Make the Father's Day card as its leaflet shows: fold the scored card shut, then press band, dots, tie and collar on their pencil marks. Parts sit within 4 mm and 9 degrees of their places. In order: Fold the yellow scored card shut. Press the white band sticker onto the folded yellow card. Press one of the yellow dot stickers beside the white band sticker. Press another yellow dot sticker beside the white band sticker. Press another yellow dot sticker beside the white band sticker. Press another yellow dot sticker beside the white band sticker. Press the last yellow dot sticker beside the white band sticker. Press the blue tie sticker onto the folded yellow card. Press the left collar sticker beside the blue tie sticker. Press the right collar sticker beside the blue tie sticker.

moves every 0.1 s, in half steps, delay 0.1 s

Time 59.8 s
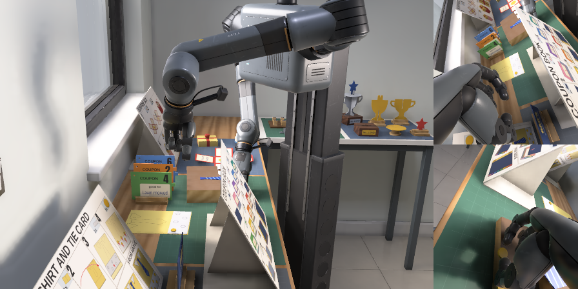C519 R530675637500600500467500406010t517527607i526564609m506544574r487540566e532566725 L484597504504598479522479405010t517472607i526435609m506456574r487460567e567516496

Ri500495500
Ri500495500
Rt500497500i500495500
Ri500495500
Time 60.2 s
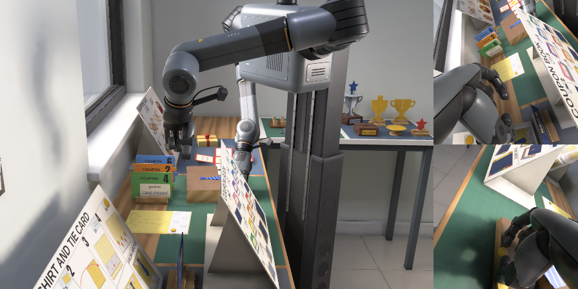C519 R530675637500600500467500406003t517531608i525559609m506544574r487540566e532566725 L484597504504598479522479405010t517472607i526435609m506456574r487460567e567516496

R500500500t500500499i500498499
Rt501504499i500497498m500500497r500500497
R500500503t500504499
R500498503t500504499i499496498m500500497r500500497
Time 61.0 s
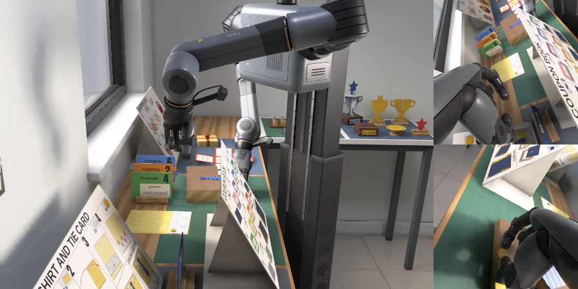C519 R530673637500600500467500406003t517531608i525557609m506544569r487540561e532565725 L484597504504598479522479405010t517472607i526435609m506456574r487460567e567516496

R473476467506502505500e471514497
R452476443512502510500e449540483
R442478432513496506500m500501498r500501499
R438478428511490502500
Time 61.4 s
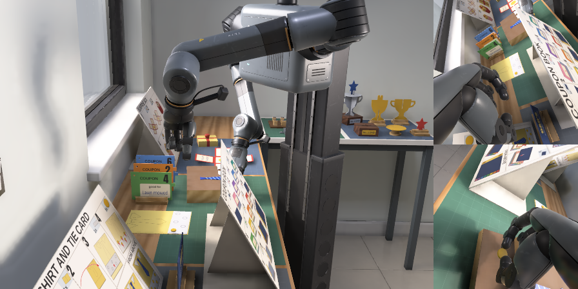C519 R523668629496600506466504406003t517531608i525557609m506544567r487540559e526568724 L484597505504598479522479405010t517472607i526435609m506456574r487460567e567517496

R434482430508486499500
R432490432505484494500
R432498432502484491500
R429504432499486492500
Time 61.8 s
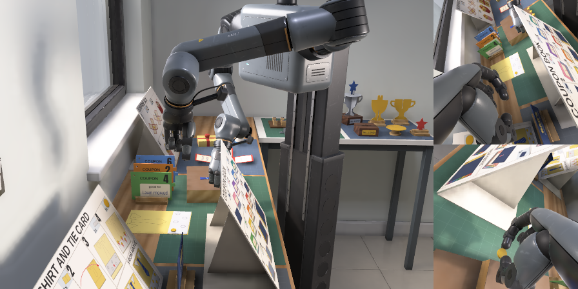C519 R508665614497599511478510403003t517531608i525557609m506545565r487541558e508578716 L484597504504598479522479405010t517472607i526435609m506456574r487460567e567517496

R429512432497492492500
R432520432497496492500
R436524430495502493500
R439526430491510495500
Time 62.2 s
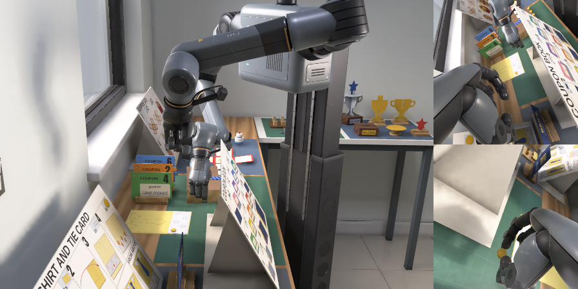C519 R493669598502600510484510402003t517531608i525557609m506545565r487541558e491584703 L484597504504598479522479405010t517472607i526435609m506456574r487460567e567517496

R445524426491516498500e493534441
R449522425490522502500e509540440
R457514427492528506500e534546442
R469508434495530509500e547544445
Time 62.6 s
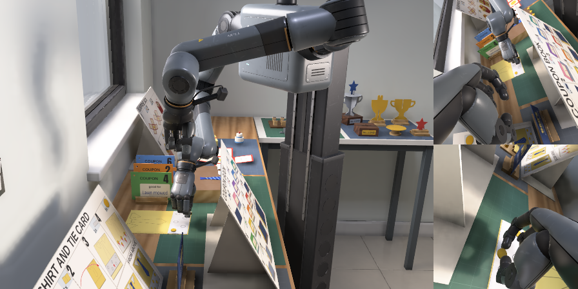C519 R482674581504600503471504404003t517531608i525557609m506545565r487541558e489591689 L484597504504598479522479405010t517472607i526435609m506456574r487460567e567517496

R484502457496520507500e536528465
Re518510489
hold
hold
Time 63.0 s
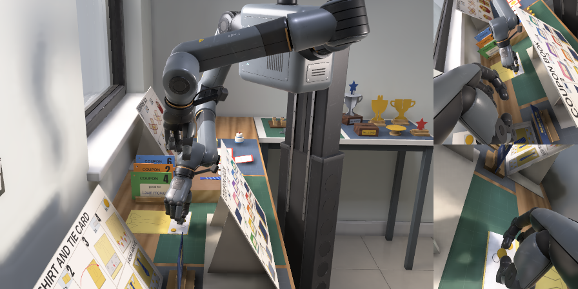C519 R479675573501600501460501408003t517531608i525557609m506545565r487541558e495597681 L484597504504598480522479405010t517472607i526435609m506456574r487460567e567516496

R497516503499502502500
R497530503
R499528502
R500518500t501504499i500497499r500501500
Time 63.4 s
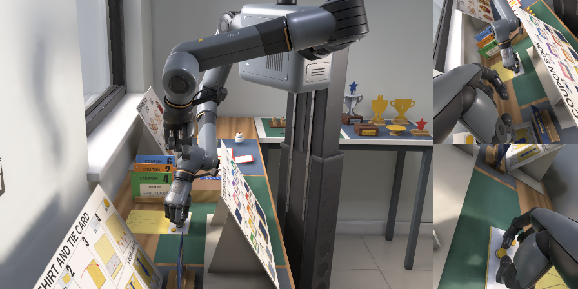C519 R478679574500600500459500409003t517531608i525557609m506545565r487541558e497598681 L484597504504598479522479405010t517472607i526435609m506456574r487460567e567516496

R502510501t500501500i500499500r500501500
R500508503t501500500i500501500r500499500
Rt500499500i500502500r500499500
Rt500498500i500503500
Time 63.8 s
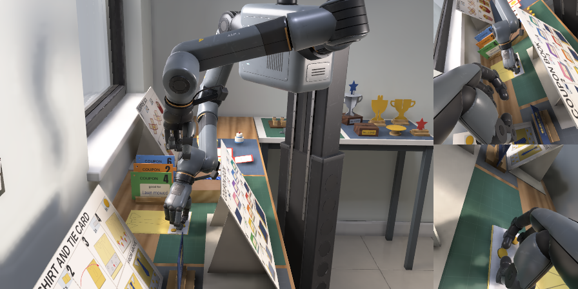C519 R478680574500600500459500409004t517530607i525557609m506545565r487542558e498599680 L484597505504598479522479405010t517472607i526435609m506456574r487460567e567516496

R502502501t500497501i500504501
R502500501t500494501i501508501m500500502r500500501
R502494501t500494501i501509501m500499505r500499505
R502490504503500500500t501495501i501508501m500500506r500499506
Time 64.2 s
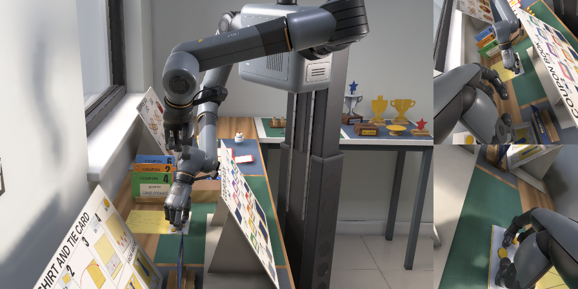C519 R478680574500600500459500409010t517527608i525562609m506545566r487541559e498599680 L484597504504598479522479405010t517472607i526435609m506456574r487460567e567517496

R504490517508500497500t501500500i500503500m500500506r500499506
R507494529512500495500t500503500i500499500m500500505r500500504
R505504522508500497500
R502510507
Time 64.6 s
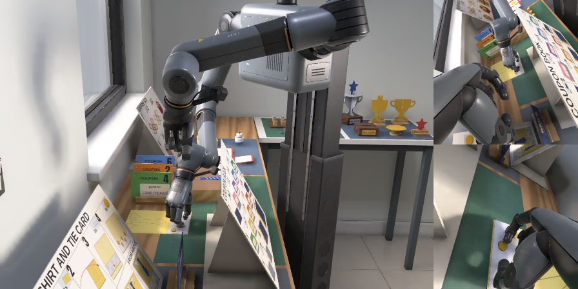C519 R479678578503600506460507409013t517526608i526567609m506544574r487540566e496597682 L484597504504598479522479405010t517472607i526435609m506456574r487460567e567516496

R500508500i500499500m500500501r500500501
hold
hold
hold
R500486503
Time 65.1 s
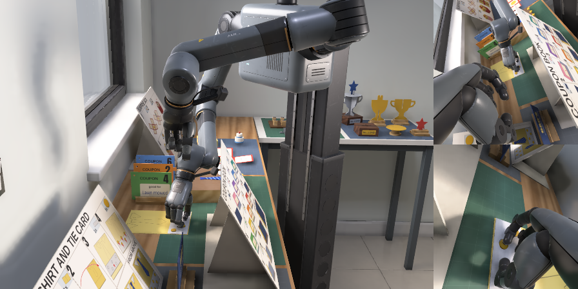C519 R479679578503600506460507409010t517527608i526565608m506544575r487540567e496597682 L484597504504598479522479405010t517472607i526435609m506456574r487460567e567516496

R502468510501498498500
R512462539498490496500e477470549
R521468574497484495500e476454577
R537474587500490494500
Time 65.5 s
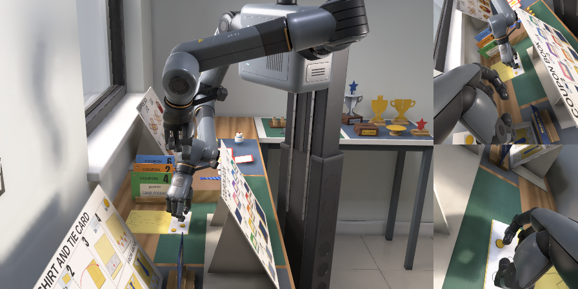C519 R481673584504600506464507407011t517527608i526565609m506544575r487540567e492591693 L484597504504598480522479405010t517472607i526435609m506456574r487460567e567517496

R552478584503498497500
R563482577505506504500
R571484571506514508500
R573486568505522510500
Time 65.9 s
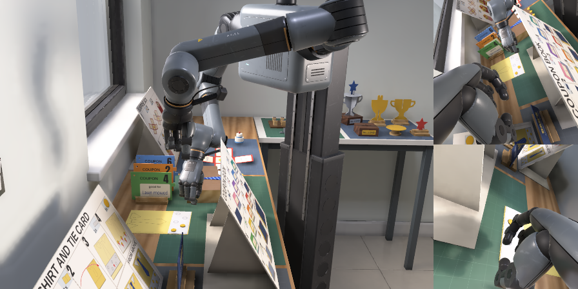C519 R490669601505600507465508407011t517527608i526565609m506544575r487540567e499586705 L484597505504598479522479405010t517472607i526435609m506456574r487460567e567517496

R575488569502526510500e607474550
R572490572499528510500e610460547
R568492577495528509500e611446542
R563498580491524508500e597434541
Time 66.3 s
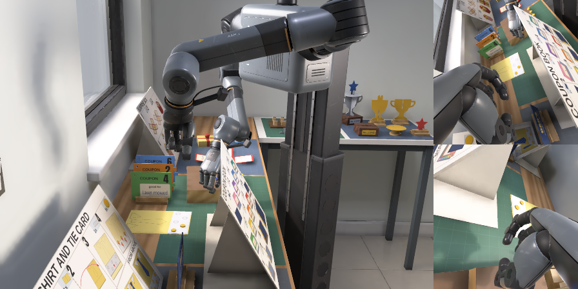C519 R505666616499600508447506415011t517527608i526565609m506544575r487540567e522580716 L484597504504598480522479405010t517472607i526435609m506456574r487460567e567517496

R562504582490518505500e574430537
R560510583492510501500e546432532
R559516585494502498500e500442531
R559522582497498495500e465456528
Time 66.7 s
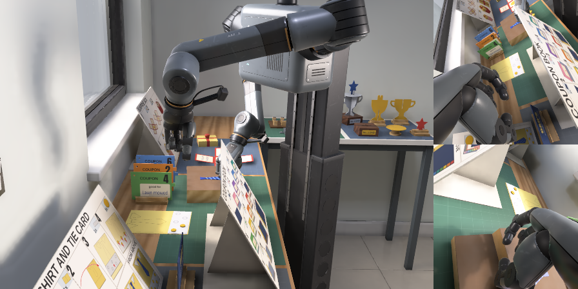C519 R518666634496600502435499424011t517527608i526565609m506544575r487540567e538565724 L484597504504598480522479405010t517472607i526435609m506456574r487460567e567517496

R553524574498498493500e463470518
R532516546500498494500
R513506516
hold
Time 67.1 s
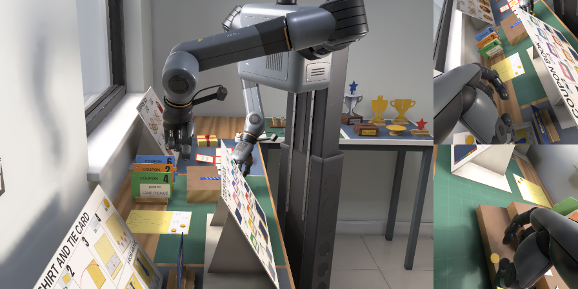C519 R529670649500600499436499423011t517527608i526565609m506544575r487540567e532558729 L484597505504598479522479405010t517472607i526435609m506456574r487460567e567516496

hold
R500514497
R500528497
R501528498
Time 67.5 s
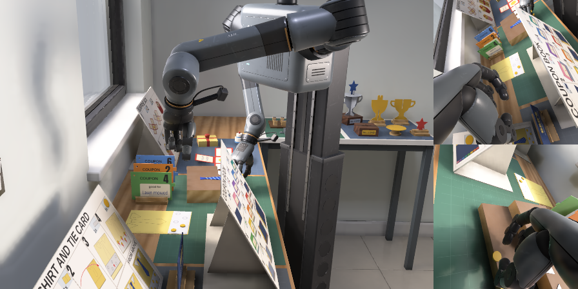C519 R530672648500600500437500423011t517527608i526565609m506544575r487540567e532560728 L484597504504598479522479405010t517472607i526435609m506456574r487460567e567516496

R501522498
R500512500
hold
R499506502503500500500t500501500
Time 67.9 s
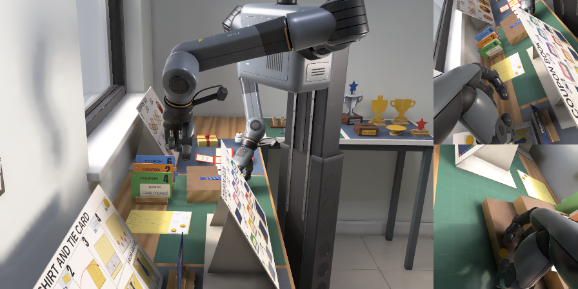C519 R530676648500600499437499423011t517527608i526565608m506544575r487540567e532562727 L484597504504598479522479405010t517472607i526435609m506456574r487460567e567516496

hold
hold
R500502503t500503500i500499501
R500498503t500505500i499496501
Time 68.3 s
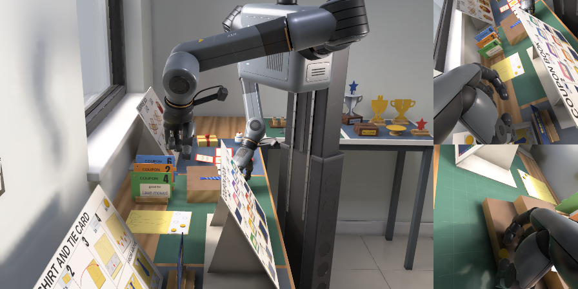C519 R530676648500600500437500423011t517527608i526564608m506544575r487540567e532562727 L484597504504598479522479405010t517472607i526435609m506456574r487460567e567516496

hold
Rt500503500i499495500
R500500500t500497500i499495500
Rt500497500i499495500
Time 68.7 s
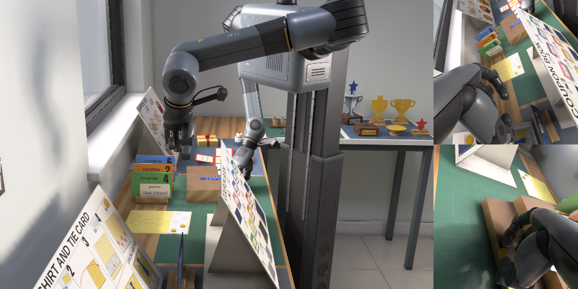C519 R530675648500600500437500423005t517531608i525561609m506544575r487540567e532562727 L484597504504598479522479405010t517472607i526435609m506456574r487460567e567516496

Ri499495500
Rt500499500i500499500
Rt501502499i500498498m500500499r500500499
R502500501t501504499i500497498m500500497r500500497
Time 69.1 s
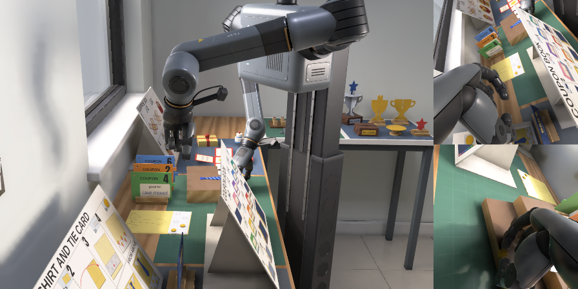C519 R530675648500600501437500423006t517528608i525556609m506544575r487540567e533562727 L484597504504598479522479405010t517472607i526435609m506456574r487460567e567516496

R502494501i500497498
R500488500t500504499i500496499m500500497r500500497
R500484500t500505498m500500497r500500497
R495480493499500502500m500500497r500500497
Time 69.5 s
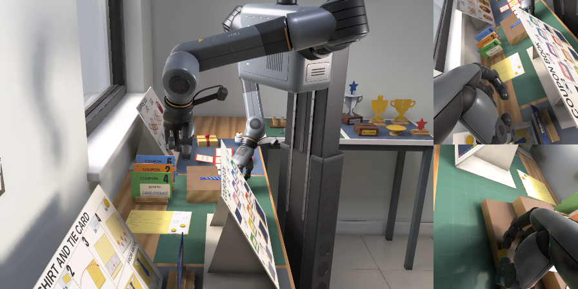C519 R530674648500600501437501423004t517529608i525556609m506544572r487540564e533561727 L484597504504598479522479405010t517472607i526435609m506456574r487460567e567516496

R472470465498492506500i500495497m500500497r500500497
R447464439497482510500m500500497r500500497
R432462426489478507500
R430464425481474497500m500500497r500501498
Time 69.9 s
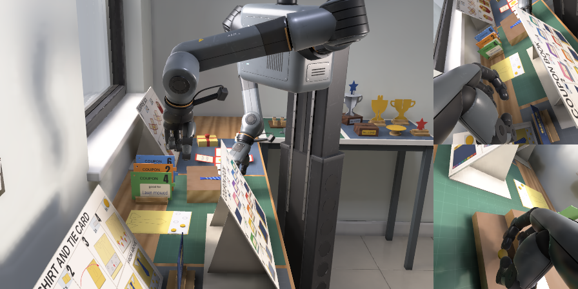C519 R524668641496600499442497419004t517530608i525556609m506544568r487540560e532560728 L484597504504598479522479405010t517472607i526435609m506456574r487460567e567516496

R427470425484472491500
R424478422488470490500e385528481
R424486419492470494500e355528463
R421494420498476496500
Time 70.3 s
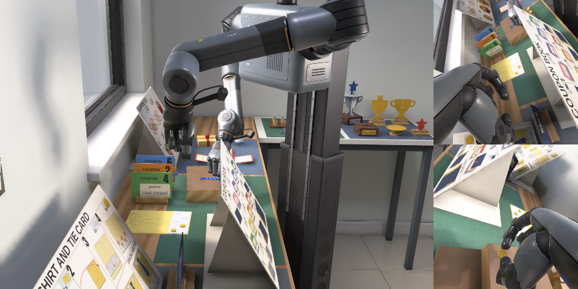C519 R508661624502599487460489409004t516530608i525556609m506544565r487541558e514565725 L484597504504598479522479405010t517472607i526435609m506456574r487460567e567517496

R423504421504484498500
R426514421507492501500
R428520418509504502500
R434526420510516503500
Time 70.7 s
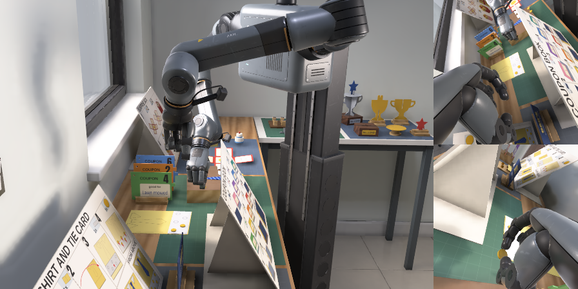C519 R492663606505599490473491404004t516530608i525556609m506544565r487541558e486571711 L484597504504598479522479405010t517472607i526435609m506456574r487460567e567517496

R443528428512528505500e477550428
R451528440509534505500e499552436
R461528451507538504500e516552448
R468526460506538502500e525548453
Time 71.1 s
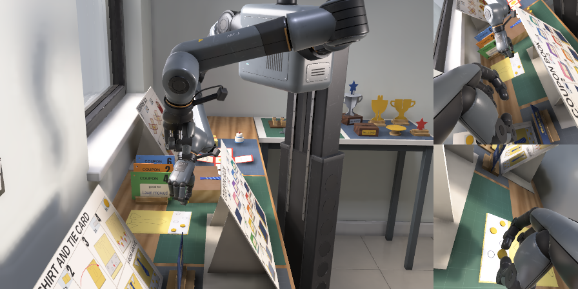C519 R479669590501600497457498410004t516530608i525556609m506544565r487541558e480582695 L484597504504598479522479405010t517472607i526435609m506456574r487460567e567516496

R473524467503538503500e529544457
R479522472502536501500
R489512485502522501500t502505499r500501500
R498504496
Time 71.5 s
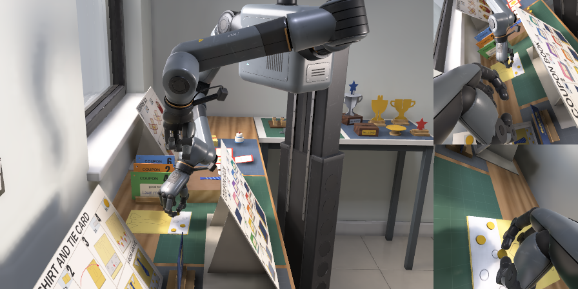C519 R473674582501600500433501426004t516530608i525556609m506544565r487541558e485591685 L484597504504598479522479405010t517472607i526435609m506456574r487460567e567517496

R500500500
hold
hold
hold
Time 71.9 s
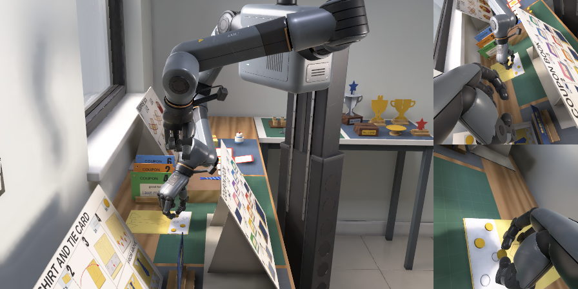C519 R472675582500600501431501428004t517530609i525556609m506544565r487542558e486592684 L484597504504598479522479405010t517472607i526435609m506456574r487460567e567517496

R498514499
R498528499
R500528500
R500520500t502504498i500497499
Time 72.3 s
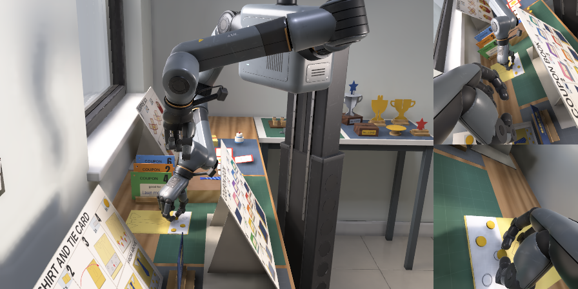C519 R472678581500600501431500428004t517530609i525556609m506544565r487542558e487593683 L484597504504598479522479405010t517472607i526435609m506456574r487460567e567517496

R500510500t501501499i500499499
R500508500t500500501i500501500
R500506500t500499500i500501500
Rt500497501i500502501
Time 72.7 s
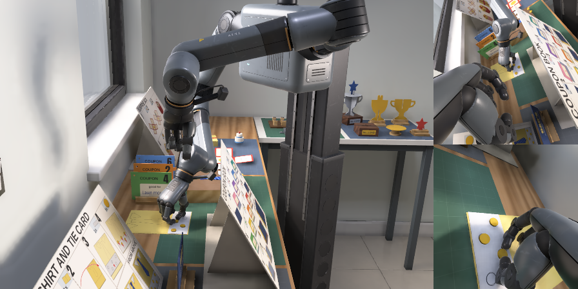C519 R472680581500600500431500428004t517529608i525556608m506544565r487542558e488594682 L484597505504598479522479405010t517472607i526435609m506456574r487460567e567517496

R500504500t500496501i500503500 L500500497
R500500500t500493501i501509500m500500502r500500501
R502494501t500494501i501510501m500500505r500499505 L500500500
R502488504m500500506r500499505 L499500502
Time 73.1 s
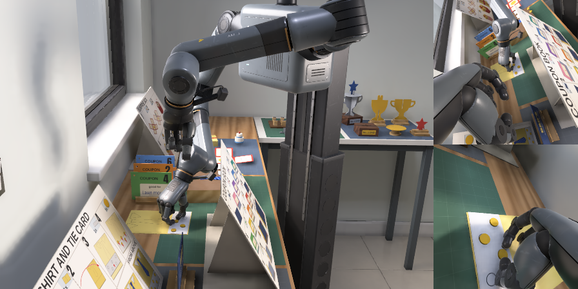C519 R472680581500600500431500428008t517527607i525560608m506544565r487542558e488594682 L484597504504598479522479405010t517472607i526435609m506456574r487460567e567517496

R508488515504500495500t500501500i500502500m500500506r500499505
R516496527511500491500t500504500i500499500m500500505r500499504
R513504519r500499503
R505510507t500503499
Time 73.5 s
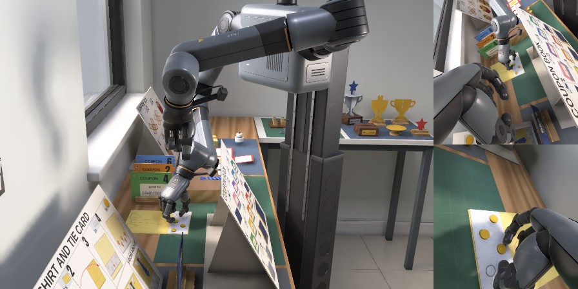C519 R474678585504600504431506428014t517524608i526566609m506544573r487541564e487593684 L484597504504598479522479405010t517472607i526435609m506456574r487460567e567517496

Rm500500501r500500501
R502506501501500498500
hold
hold
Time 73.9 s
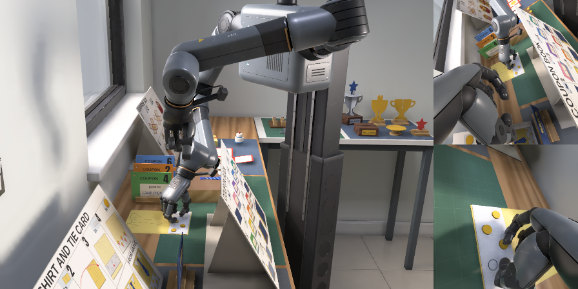C519 R474679585504600505431507428010t517527607i526565608m506544575r487540566e487593684 L484597504504598479522479405010t517472607i526435609m506456574r487460567e567517496

R502484501e489492504
R502466504501498498500e481484513
R504466514498484499500e476474525
R512476526498472496500
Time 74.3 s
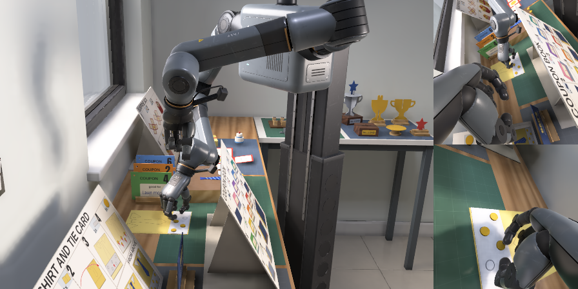C519 R475676586505600505431507428010t517527607i526565609m506544575r487540566e485591686 L484597504504598479522479405010t517472607i526435609m506456574r487460567e567517496

R526478541498466496500
R541476551500466497500
R559476561501472498500
R572478567500480500500
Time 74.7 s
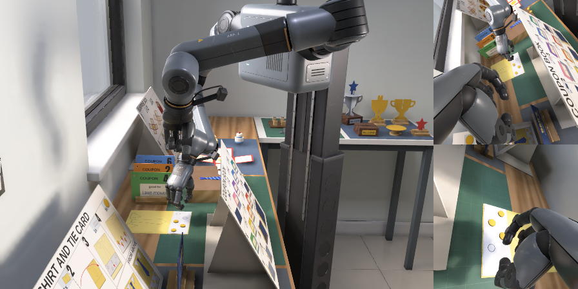C519 R480670594505600506451508413010t517527607i526565609m506544575r487540566e480582695 L484597504504598479522479405010t517472607i526435609m506456574r487460567e567517496

R576482571500488503500e529468559
R575486572499494504500e537470558
R574490576497498503500e549470560
R573494578496502505500e554466560
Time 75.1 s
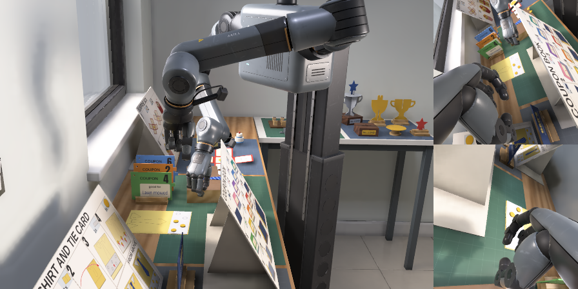C519 R496666610503600506460506409010t517527607i526565609m506544575r487540566e486575708 L484597504504598480522479405010t517472607i526435609m506456574r487460567e567517496

R569496580495504503500e554462554
R566500583495504503500e552456550
R562504587495504503500e545454543
R558508589496504502500e535454536
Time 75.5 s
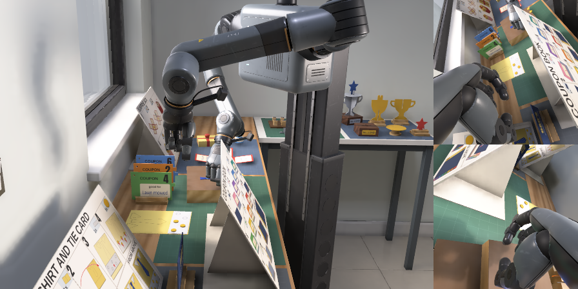C519 R511664627500600502458502409010t517527607i526565609m506544575r487540566e498566721 L484597504504598480522479405010t517472607i526435609m506456574r487460567e567517496

R554514591497506500500e525460526
R551518591498508499500e516466519
R548522591500508497500
R545522583501508498500
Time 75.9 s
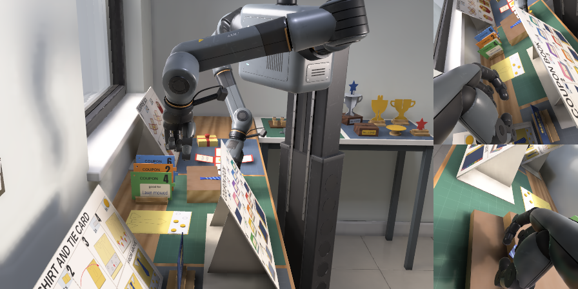C519 R523667647499600499454499411010t517527607i526565609m506544575r487540566e504557727 L484597504504598479522479405010t517472607i526435609m506456574r487460567e567517496

R527514552
R510506516
hold
hold
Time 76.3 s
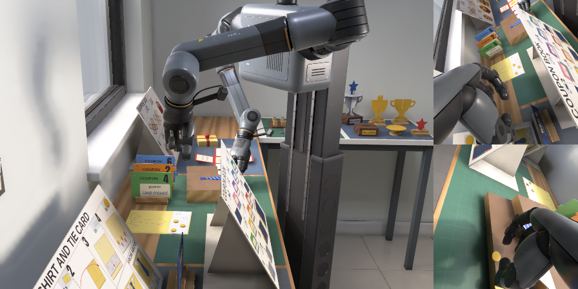C519 R530670659500600499451499413010t517527607i526565609m506544575r487540566e505555728 L484597504504598479522479405010t517472607i526435609m506456574r487460567e567517496

hold
hold
R498514499
R497528497501496498500
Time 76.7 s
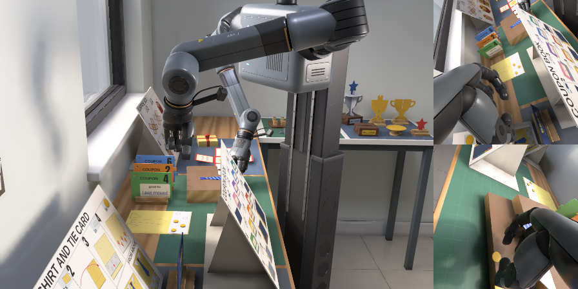C519 R530670658500600500451499413010t517527607i526565609m506544575r487540566e505555728 L484597504504598479522479405010t517472607i526435609m506456574r487460567e567517496

R497528497
R498522499
R499512502
R500506503
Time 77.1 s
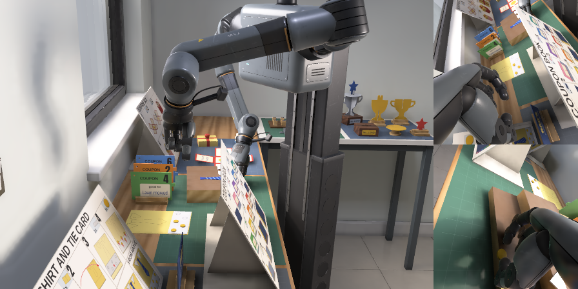C519 R529676658500600500453500412010t517527607i526564608m506544575r487540566e506559727 L484597504504598479522479405010t517472607i526435609m506456574r487460567e567517496

hold
Rt500500501
Rt500499501i500499501
R500502503502500501500i500496501
R500498503
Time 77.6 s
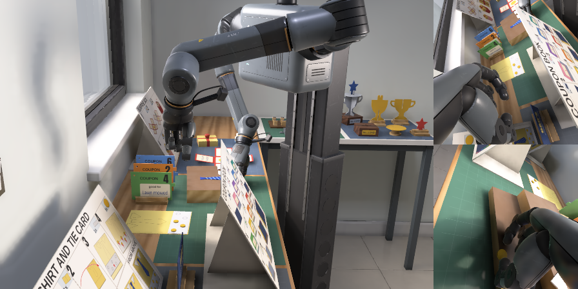C519 R529676658500600500453500412010t517527607i526564608m506544575r487540566e506559727 L484597504504598479522479405010t517472607i526435609m506456574r487460567e567517496

Ri500496500
Ri499495500
Ri499495500
hold
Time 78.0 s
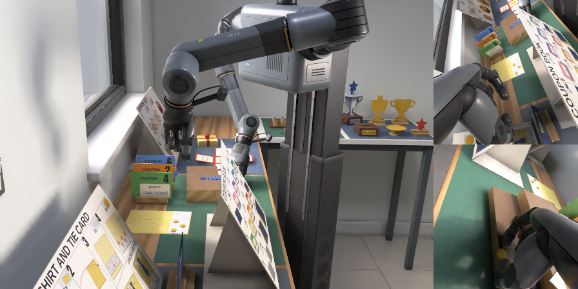C519 R529675658500600500453500412008t517526608i525559609m506544575r487540566e506559727 L484597504504598479522479405010t517472607i526435609m506456574r487460567e567517496

Ri499495500
Ri499495500
Ri500497500
R502498501t500503499i500499498m500500499
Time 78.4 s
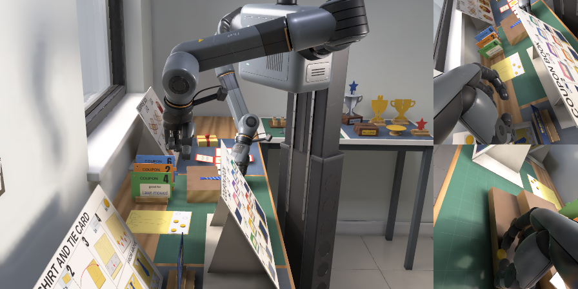C519 R529675658500600500452500412006t517526608i525554609m506544575r487540566e506559727 L484597504504598479522479405010t517472607i526435609m506456574r487460567e567517496

R503494503t501505498i500498497m500500497r500500497
R502490501
R500484500i500496499m500500497r500500497
R497480495498500499500m500500497r500500497
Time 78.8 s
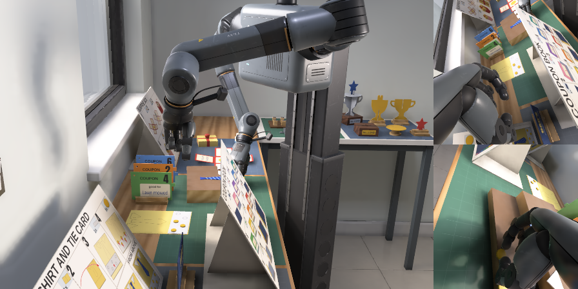C519 R529674658500600500453500412004t517529607i525556609m506544572r487540564e506558727 L484597504504598479522479405010t517472607i526435609m506456574r487460567e567517496

R480472465495498496500t500502499i500495498m500500497r500500497
R459468434494498492500m500500497r500500497
R450470420494494492500
R448476416494492492500m500500497r500501498
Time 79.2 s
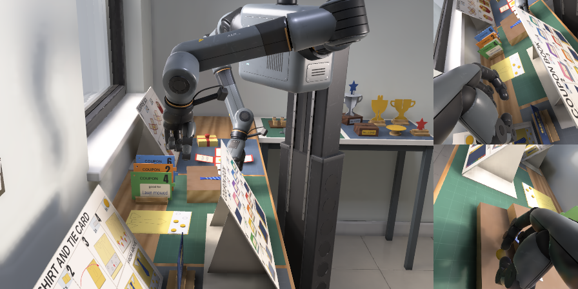C519 R523667648504600497454499411004t517529608i525555610m506544569r487540560e503556727 L484597504504598479522479405010t517472607i526435609m506456574r487460567e567517496

R445482416494490495500e467522480
R445488416495488496500
R445494416498488499500m500501498r500501499
R442496417497488500500
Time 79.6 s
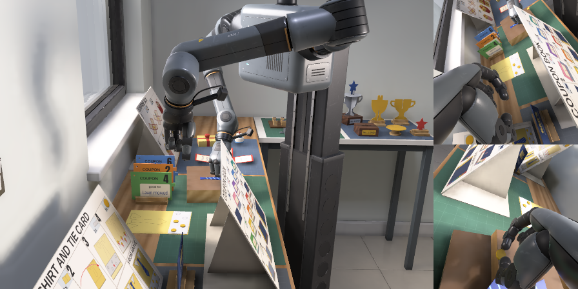C519 R511664630508600494462498408004t517529608i525555609m506544566r487541559e496560723 L484597504504598479522479405010t517472607i526435609m506456574r487460567e567517496

R441502418499492502500
R440506420499496502500e445534448
R439510424499502504500
R439516424500508506500
